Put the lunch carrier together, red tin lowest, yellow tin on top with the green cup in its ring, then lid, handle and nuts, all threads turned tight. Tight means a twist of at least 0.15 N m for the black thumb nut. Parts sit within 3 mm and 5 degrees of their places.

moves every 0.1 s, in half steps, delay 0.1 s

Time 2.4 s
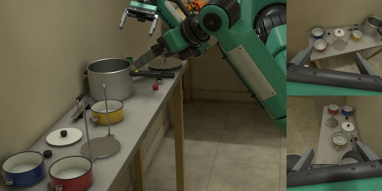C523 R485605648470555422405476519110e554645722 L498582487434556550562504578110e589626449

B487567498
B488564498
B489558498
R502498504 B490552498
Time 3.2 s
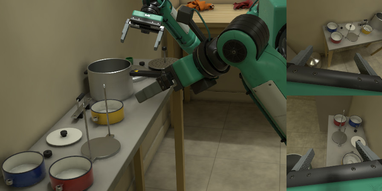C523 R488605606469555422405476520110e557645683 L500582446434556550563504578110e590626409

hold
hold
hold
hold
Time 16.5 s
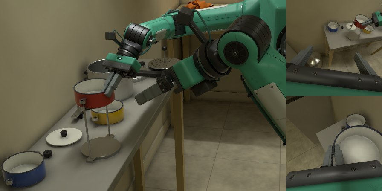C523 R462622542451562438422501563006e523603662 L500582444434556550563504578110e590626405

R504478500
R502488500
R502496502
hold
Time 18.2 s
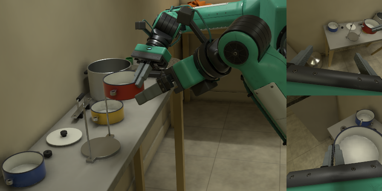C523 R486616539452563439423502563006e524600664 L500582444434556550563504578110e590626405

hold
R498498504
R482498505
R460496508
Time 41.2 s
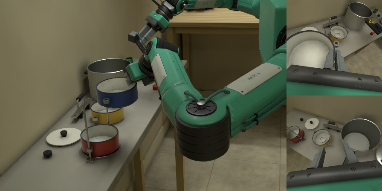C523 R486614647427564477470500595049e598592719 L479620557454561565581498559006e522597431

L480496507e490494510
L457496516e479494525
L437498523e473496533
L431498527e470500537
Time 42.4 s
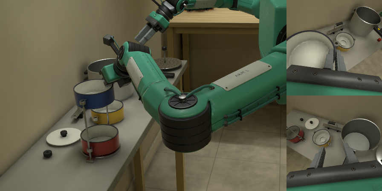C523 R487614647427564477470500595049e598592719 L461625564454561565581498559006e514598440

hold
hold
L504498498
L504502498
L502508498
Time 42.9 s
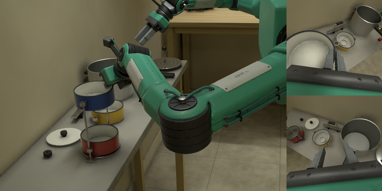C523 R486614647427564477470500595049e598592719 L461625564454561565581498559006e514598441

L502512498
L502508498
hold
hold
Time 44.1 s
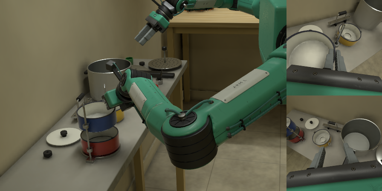C523 R486614647427564477470500595049e598592719 L461647564454561565581498559006e517610441

L502524498
L502516500
L502508500
hold
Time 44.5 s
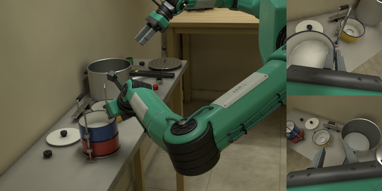C523 R486614647427564477470500595049e598592719 L461652564454561565581498559006e517613442

hold
hold
L502498498502500500518
hold
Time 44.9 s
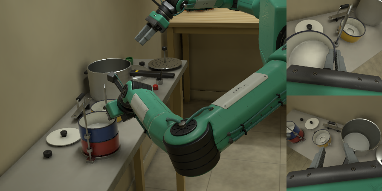C523 R486614647427564477470500595049e598592719 L461653564454561565581498559019e517613441

L502498498
hold
L504486496
L508466490
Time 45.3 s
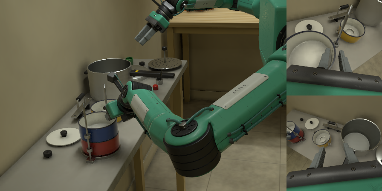C523 R486614647427564477470500595049e598592719 L461652564454560565581498559024e517612441

L518442491500502500500
L532422495e497456486
L546410504500504502504
L557408516500506502500
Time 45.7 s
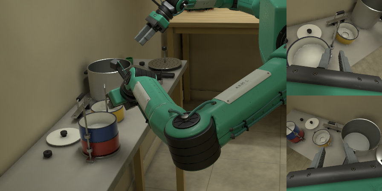C523 R486614647427564477470500595049e598592719 L465639563454560565581498558024e518607439

L561416535500508500500
L556428556498510500500e464468545
L547446580498510500500e453478566
L534466597500508500500e448488588
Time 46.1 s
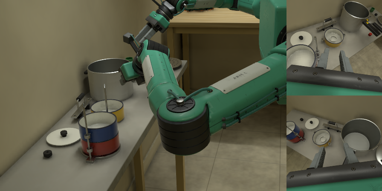C523 R487614647427564477470500595049e598592719 L477623573458560568585499553028e514600442

L522488605502508500500e452500598
L514504609500508502500e456508602
Re498496502 L502524600500508502500e468522597
L490548590502508500500e481534583
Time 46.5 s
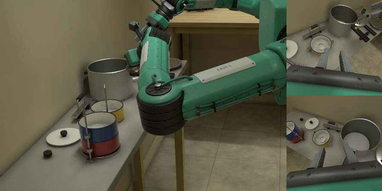C523 R486614647427564477470500595049e597592719 L481622595462560570588500548028e503599462

L477570569502508500500e491542564
L468586549502508502500e498546546
L463592532502506502500e503546532
L461592526502506500500
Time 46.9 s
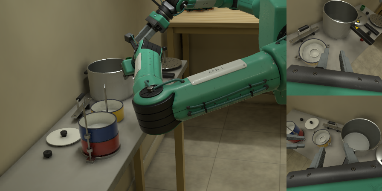C523 R486614647427564477470500595049e598591719 L474640610466560573590500543028e501609478

L467582521500504500500
L477560513
L488534506
L494514500
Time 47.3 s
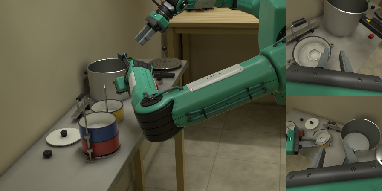C523 R486614648427564477470500595049e598591719 L469653614468560573591500541028e502614482

L500500498
hold
hold
hold
L494512510
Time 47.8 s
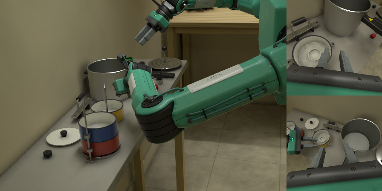C523 R486614647427564477470500595049e598591719 L468654614467560573591500541028e502616482

L485530521
L483544527500498500500e503516536
L485548521
L491546514
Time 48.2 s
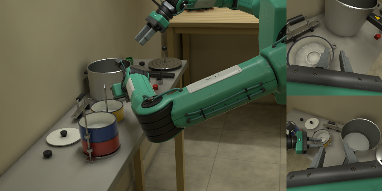C523 R486614648427564477470500595049e598591719 L465660619467560573591500542028e502618487

L496538506
L500520502
hold
hold
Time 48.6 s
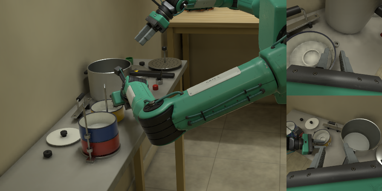C523 R486614647427564477470500595049e598591719 L464668620467560573591500542028e503622490

L502496498500500500472
hold
hold
hold
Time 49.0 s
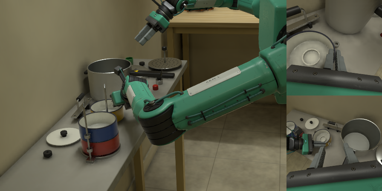C523 R486614647427564477470500595049e598591719 L464667620467560573591500542006e503622491

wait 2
L502476498
L508452496
L526426493500498502500e491472486
L548418490e491472484
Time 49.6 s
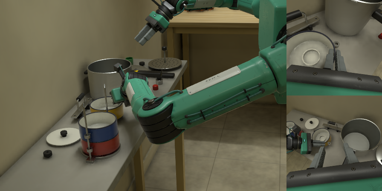C523 R486614648427564477470500595049e598591719 L464663620467560573591499542006e503620490

L561410488500496502500e493474486
L569412487500496500500e493472488
L571414485500496500500e492472492
L571416483500496500500e492472494
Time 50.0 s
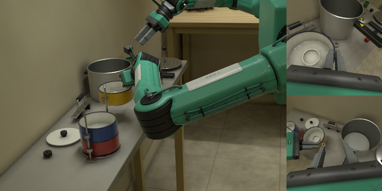C523 R487614647427564477470500595049e598591719 L476646618464560572590500545006e501615486

L571420473500496500500e494472490
L572424459500496500500e495468478
L567436441500494500500
L559448424500494502500
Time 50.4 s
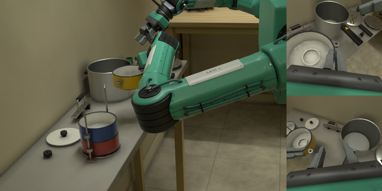C523 R486614648427564477470500595049e598591719 L492627612462560570588500548006e500607481

L552464410500494500500
L542478400500496500500e520488415
L530492393500496500500e528490401
L519498391500496500500e538494393
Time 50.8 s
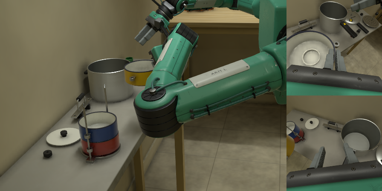C523 R486614647427564477470500595049e598591719 L501621596459560569586499552006e502605469

L503500390500494500500e549494388
L482498393498494500500e557490386
L454500406498494500500e558486398
L429500425500494500500e551482418
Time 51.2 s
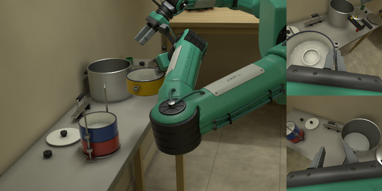C523 R486614647427564477470500595049e598591719 L501621574456560567584499555006e512604446

L416498441e541480440
L420498453500496502500e530484457
L437498465
L459496476
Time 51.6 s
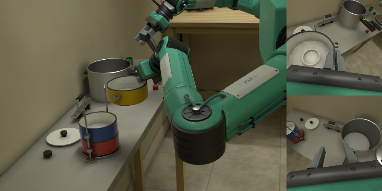C523 R486614647427564477470500595049e598591719 L485621560455560566582499557006e521600433

L481496487
hold
hold
hold
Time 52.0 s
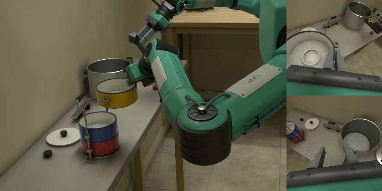C523 R486614647427564477470500595049e598591719 L479621557454560565582499558006e522599431

hold
L482498507
L457496516500498500500
L437494525
L429494527502496500500e468496539
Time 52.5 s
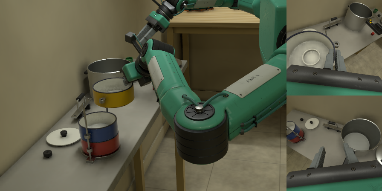C523 R487614647427564477470500595049e598591719 L474621559454560565581499558006e519600435

L437494523
L451494518
L476500507500498502500
L494510502
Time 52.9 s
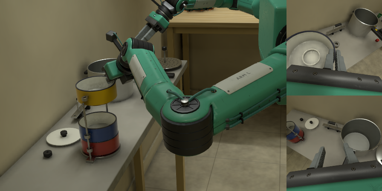C523 R486614647427564477470500595049e598591719 L462620564453560565580498559006e515599440

L502520496
L502522498
L502516498
hold
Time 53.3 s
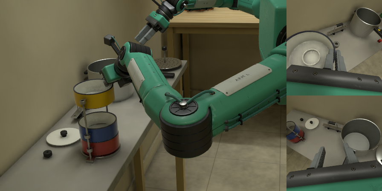C523 R486614647427564477470500595049e598591719 L461625564453560565580499560006e515602441

hold
hold
L502498496500500500500
L502500496
L502506498
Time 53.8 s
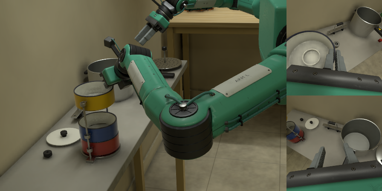C523 R486614647427564477470500595049e598591719 L461625564453560565580498560006e515602441

L502512498
hold
L502502498
hold
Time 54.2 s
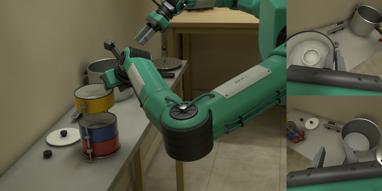C523 R486614647427564477470500595049e598591719 L461627564453560565580498560006e515603441

hold
L502518498
L502540498
L502554498e504522504
L502550498
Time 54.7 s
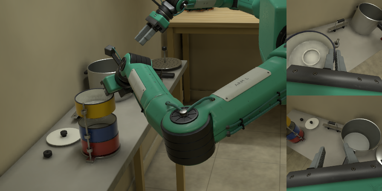C523 R486614647427564477470500595049e598591719 L461634564453560565580498560006e516606441

L502538498
L504524498
L502508498
hold
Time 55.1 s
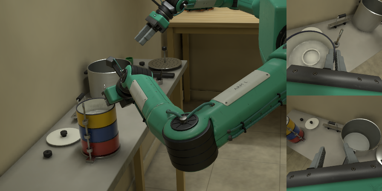C523 R486614647427564477470500595049e598591719 L461641564453560565580498560006e517609441

hold
hold
R499506518500504500503 L502498498500500500518
R496514542500510500500 L502494498
R493524570500516498500 L506480494
